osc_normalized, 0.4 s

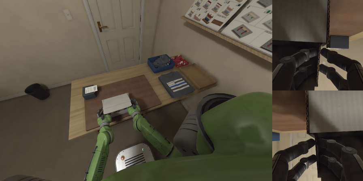R 477 -104 901, 92 1 -38, 0 100 3, 2, tips 18 -12 146, 18 6 145, -18 9 144, -18 -9 146. L 474 119 901, 93 2 -38, -3 100 -2, 2, tips 18 12 146, 18 -6 146, -18 -9 144, -18 9 146. Base. Camera 100 -24 1588, 56 -19 -81, -33 -94 0

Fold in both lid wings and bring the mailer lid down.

[-0.267, -0.036, 0.114, -0.034, 0.057, 0.014, 0.88, 0.000, -0.019, 0.000, 0.000, 0.029, 0.000, 0.000, 0.019, 0.001, 0.000, -0.028, -0.003, -0.267, 0.018, 0.112, 0.054, 0.046, -0.027, 0.89, 0.000, 0.012, 0.000, 0.000, -0.025, 0.001, 0.000, -0.013, 0.001, 0.000, 0.027, 0.003, 0.000, 0.000, 0.000]
